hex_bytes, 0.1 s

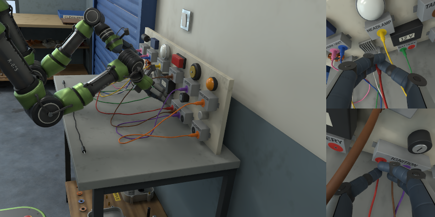R 44 498 1261, 75 64 18, 51 -38 -77, 0, tips 0 -6 142, 12 4 143, -12 18 147. L -87 376 1413, 74 56 36, 14 40 -90, 0, tips 0 3 142, 12 -1 144, -12 -13 147. Base. Camera 580, 4 39 92, 100 -9 0

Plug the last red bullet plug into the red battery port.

82686A69A7C87E7838DDB8007F18068008118028007F280181C8397F4800800800FFF800800800800800800800800800800800800
